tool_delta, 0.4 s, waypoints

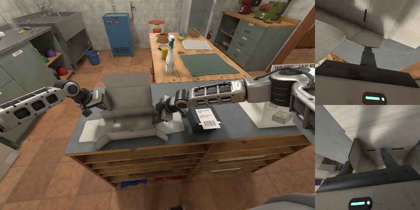R -13 475 390, -54 80 27, -6 28 -96, 73. L -276 452 418, 29 89 35, -93 34 -10, 0. Base. Head -10 46. Camera 503, 0 72 70, 100 0 0

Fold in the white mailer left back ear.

R510508517501502499502 L544508487500481499503 B500500500
